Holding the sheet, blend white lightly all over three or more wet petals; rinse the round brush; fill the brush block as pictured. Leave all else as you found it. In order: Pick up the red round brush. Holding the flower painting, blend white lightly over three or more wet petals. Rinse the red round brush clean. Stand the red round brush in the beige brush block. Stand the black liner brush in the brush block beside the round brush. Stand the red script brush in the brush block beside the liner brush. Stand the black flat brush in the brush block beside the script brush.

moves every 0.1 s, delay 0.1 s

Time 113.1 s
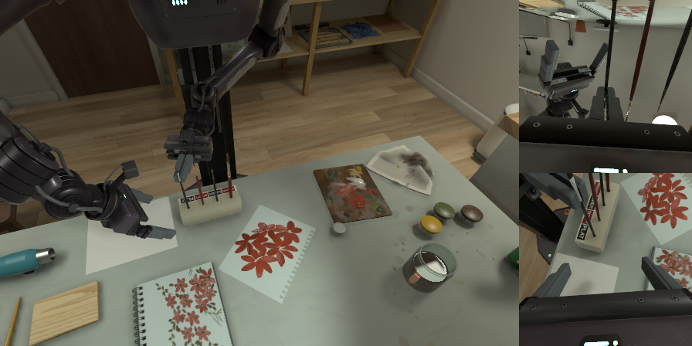C547 R447637343544583535562500421110e366553366 L458622357495500400600500495003e509594481

L500504501
L501505501
L501505502
L501504502
hold
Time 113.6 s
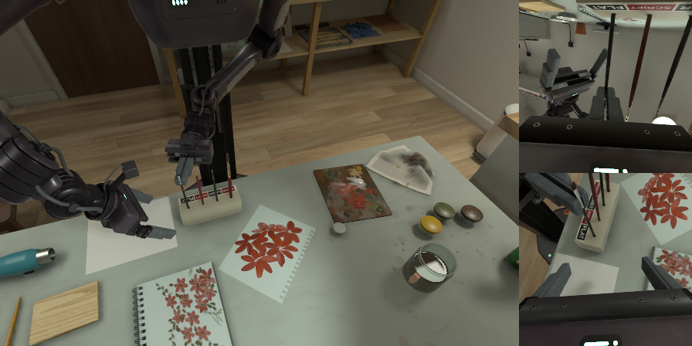C547 R447637343544583535562500421110e366553366 L458625358495500400600500495003e508594481

hold
hold
R498497500 L501499501500500500512
R494494499 L501499502
R492492499 L501499509
R492492499 L501498516
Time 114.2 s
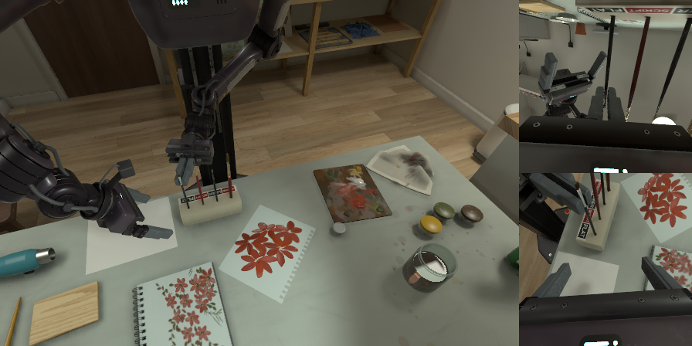C547 R446636342544583535562500421110e366553366 L458625358495500400600500495013e508594481

R491491498 L501496523
R490490498 L503496527501501500509
R489489497 L510496528503503500500
R490490497 L517496527506506499510
R492491498 L521495526508508499500
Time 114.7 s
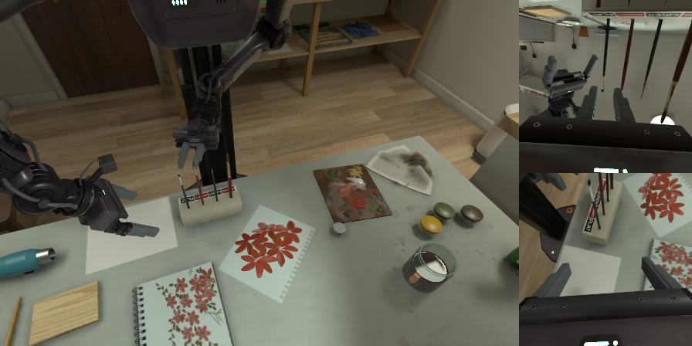C547 R440631340544583535562500421110e362550368 L461624371492504400600500492031e515590490

R492492498 L523495525508508499506
R493493499 L519496521507507499500
R494494499 L513496516505506500500
L507498508502503500500
R499499500 L502499503
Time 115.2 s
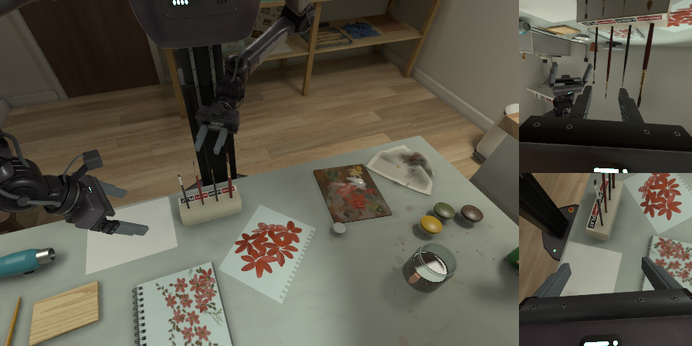C547 R436627339544583535562500421110e360547369 L471621382478517404598500478040e535582499

L500499501500500500500
hold
L501500501
hold
hold
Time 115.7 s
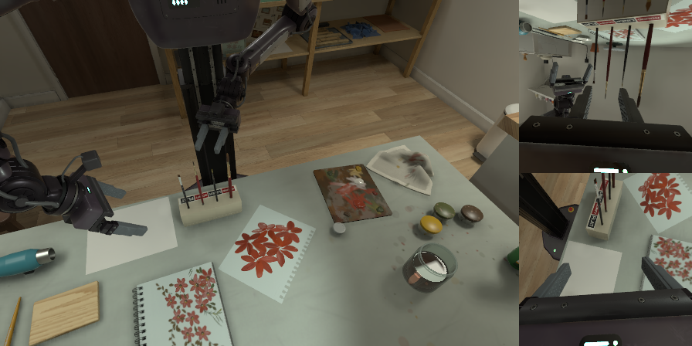C547 R436628339544583535562500421110e360547369 L471621382478517404598500478040e536581499

L501500501
R501499501 L502501501
hold
hold
hold
L500499501
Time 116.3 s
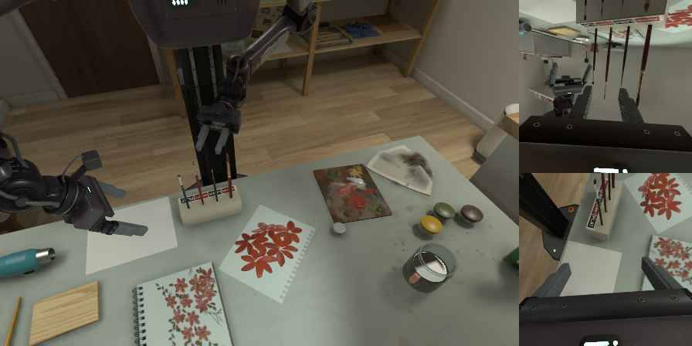C547 R436628339544583535562500421110e360547369 L471622382478517404598500478040e536581499

hold
hold
hold
hold
hold
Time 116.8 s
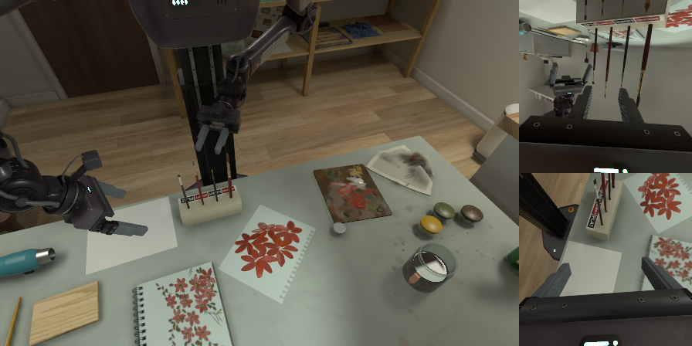C547 R436628339544583535562500421110e360547369 L471622382478517404598500478040e536581499

done
